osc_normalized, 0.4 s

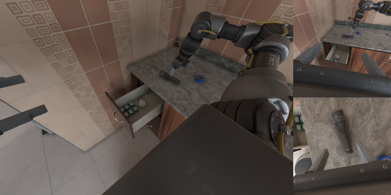R 452 -565 992, 30 -6 -95, 10 -99 10, 76. L 426 62 1220, 22 -94 -26, -96 -17 -20, 110. Camera 109 -49 1415, 50 -41 -76, -63 -78 0

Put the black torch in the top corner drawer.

[0.015, -0.038, -0.093, 0.010, 0.011, 0.058, -0.38, 0.000, 0.000, 0.000, 0.000, 0.000, 0.000, -1.00]
